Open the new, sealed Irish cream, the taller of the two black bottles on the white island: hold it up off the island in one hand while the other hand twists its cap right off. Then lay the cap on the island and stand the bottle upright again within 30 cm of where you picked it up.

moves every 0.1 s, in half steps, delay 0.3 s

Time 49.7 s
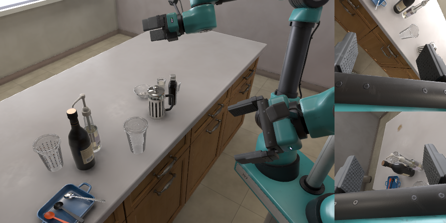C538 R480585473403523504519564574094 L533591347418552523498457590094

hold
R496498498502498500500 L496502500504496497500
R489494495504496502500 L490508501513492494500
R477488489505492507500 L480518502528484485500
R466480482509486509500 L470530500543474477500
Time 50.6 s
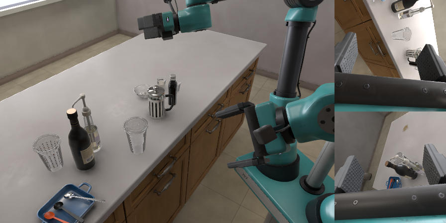C538 R476582471402519499511562578094 L529595347420556524482440578094

R445478455519472512500 L457556525570450456500
R448480451519468512500 L456556529568450456500
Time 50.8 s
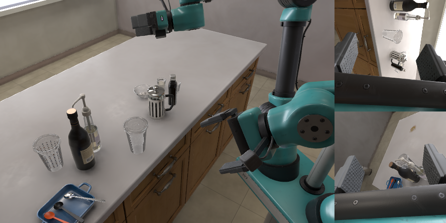C538 R468578466402513488497555583094 L523601349426561527456425550094

R450484451521468511500 L460554533566450456500
R450490448523468509500 L461554536566450454500
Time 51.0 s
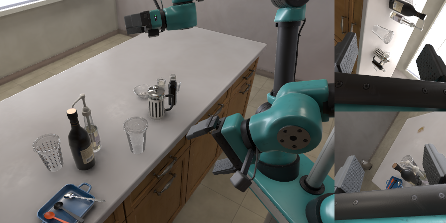C538 R462576461403510478486549586094 L518607351431565530437425518094

R453496444523466509500 L459554541566450452500
R456502444523464507500 L460552543564450452500
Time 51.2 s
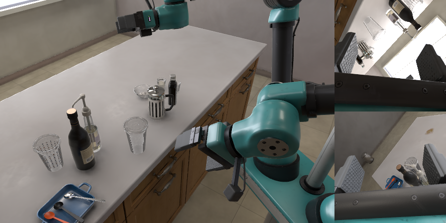C538 R457574456406507468473542587094 L513613354435568535425435487094

R457508442526464505500 L460550547564450452500
R459516441528464505460 L462546550565452450500
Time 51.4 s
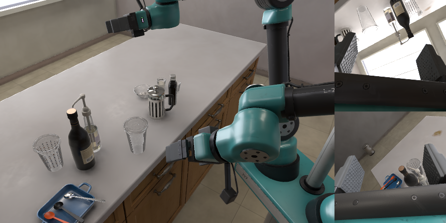C538 R451573449410508457461533586094 L508619358440569541421457457094

R460522445530464504460 L461542552563454449500
R462530445530464502460 L457540553563452447500
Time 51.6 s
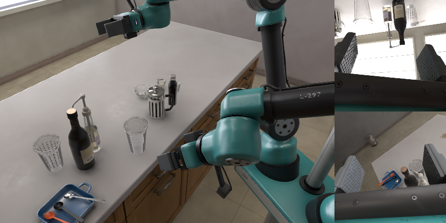C538 R446574443417510445449524582094 L504625363445569547426485435094

R466536447532466498465 L457538553563454447500
R468542452535466496500 L455536555563456447500
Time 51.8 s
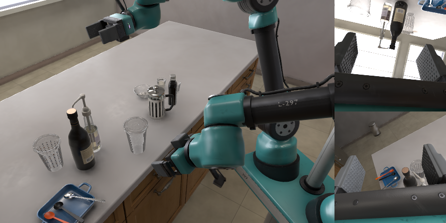C538 R442576436425515436437514577087 L499630369448566554439516422094

R469550456537466494500 L451534554565456446500
R470554462537468494500 L451530552563458445500
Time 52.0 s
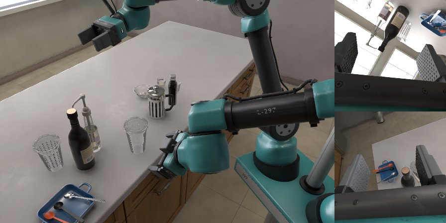C538 R438579430434523428427505568069 L494634375451563560460545420094

R472560466539468491500 L447528552565458444500
R473562471542470489500 L446524550565460444500
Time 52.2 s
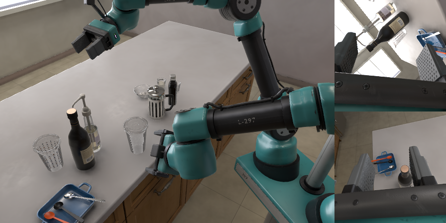C538 R435584425444534424419497558051 L489638381452557567485569430094

R475564477546472488500 L442522545565462444500
R474568485550474484500 L440520543567464444500
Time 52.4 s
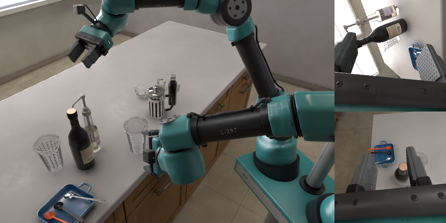C538 R432590421455546424412491547048 L483642387452550572512585449094

R475566491553478482500 L437520539569466446500
R476568497555480483500 L433520534571466444500
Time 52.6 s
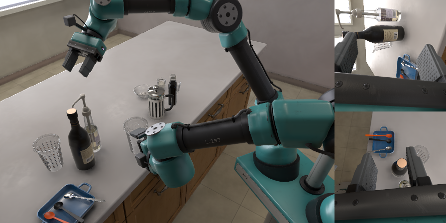C538 R430595418463557427408489538048 L479643391451543575530590468094

R482560502557484481500 L432518530571468444500
R483554508559490481500 L429518523573470445500
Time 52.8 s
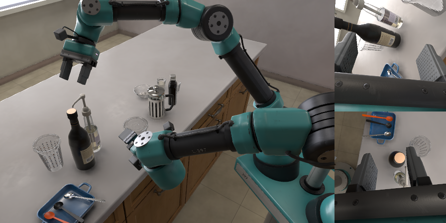C538 R426605416476575439403488523048 L470646397447532579556583504094

R487542506555496483500 L432518516571474450500
R493530507548500484500 L438516509563478459500
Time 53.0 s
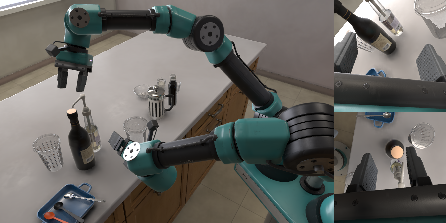C538 R424612416485588454401490514048 L463648400443522579569564532094

R497518506538500487500 L453514502548482470500
R500510504525500491500 L470510500531488480500
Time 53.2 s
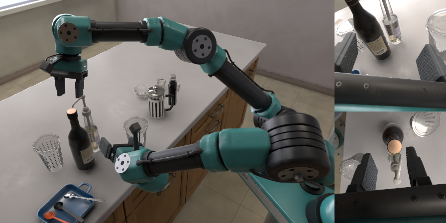C538 R423616417491595469401493509048 L457650402439514578575544550094

R502504502513502496500 L486504500517494490500
hold
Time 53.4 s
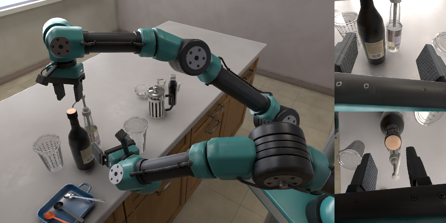C538 R422620418498600491400498508048 L448652403433504574574512566094

R500500500502500500500 L500500500
hold
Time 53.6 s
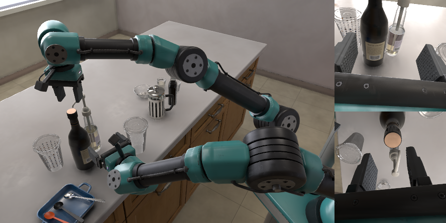C538 R422621418500600499400500508048 L446653403431501572572501569094

hold
R496508500
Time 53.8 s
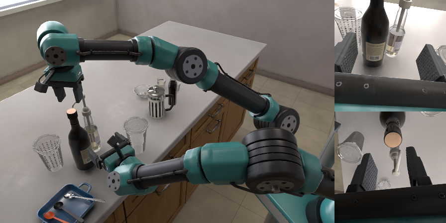C538 R422621418500600500400500509048 L446653403430500572572500570094

R493520495
R491534493
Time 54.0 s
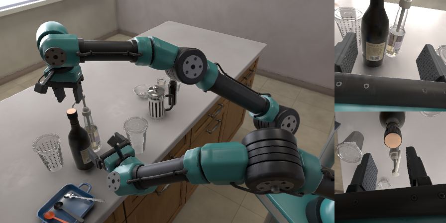C538 R422621418500600500400500509048 L445653403430500572572500570094

R493546493
R497550496
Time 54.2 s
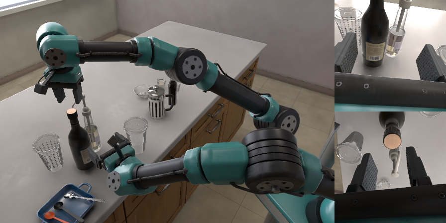C538 R421622418500600500400500509048 L446653403430500572572500570094

R498544498
R500532500
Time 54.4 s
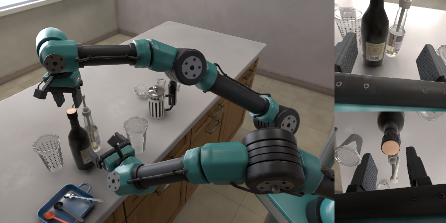C538 R420626417500600500400500509048 L446653403430500572572500570094

R500522500
R500512500
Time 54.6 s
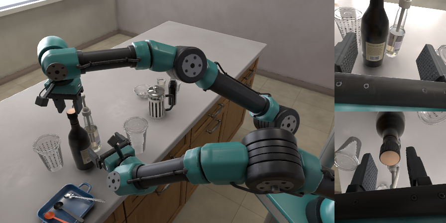C538 R420632416500600500400500509048 L446653403430500572572500570094

hold
hold
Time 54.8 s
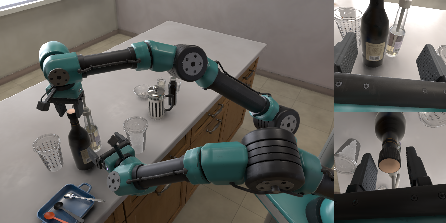C538 R420635416500600500400500509048 L446653403430500572572500570094

R500498500500500500460
R500500500500500500460
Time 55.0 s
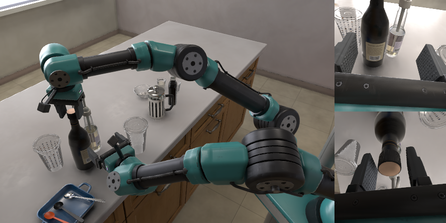C538 R420636416500600500400500509048 L446653403430500572572500570094

R500500500500500500460
R500500500500500500463
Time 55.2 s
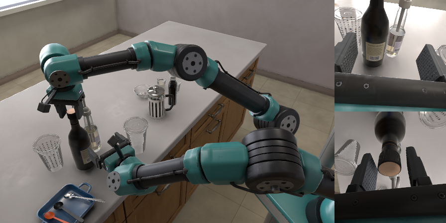C538 R420636416500600500400500509048 L446653403430500572572500570094

hold
hold
